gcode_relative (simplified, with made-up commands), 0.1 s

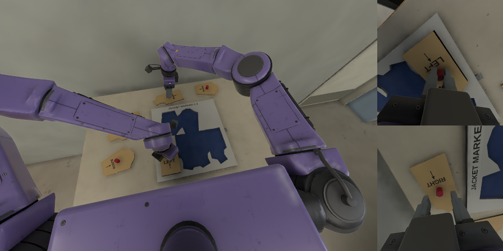R 613 2 51, 0 14 -99, -100 0 0, 45. L 273 45 40, -1 0 -100, 71 71 -1, 16. Base. Head -11 62. Camera 113 -12 584, 46 -9 -88, -19 -98 0

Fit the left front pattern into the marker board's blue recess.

T1 G91 G1 X-0.1 Y0.1 Z-6.2
T2 G91 G1 X-0.1 Y0.0 Z-3.6 A0.0 B0.0 C0.0 S0.0
